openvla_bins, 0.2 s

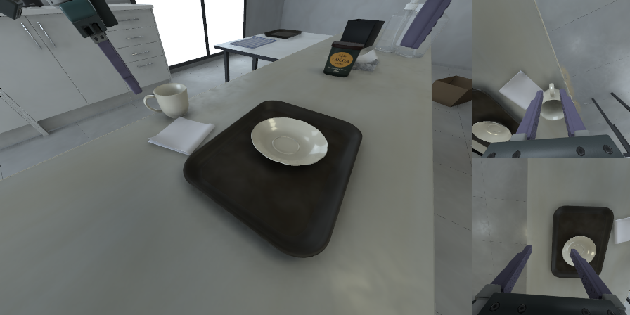R 162 -69 86, 0 69 72, -76 -47 45, 80. L -231 -165 356, 18 60 78, -54 -60 59, 34. Camera 240, 0 -69 -72

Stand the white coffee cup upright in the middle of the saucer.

128 128 128 128 128 128 255 128 129 129 128 127 127 107
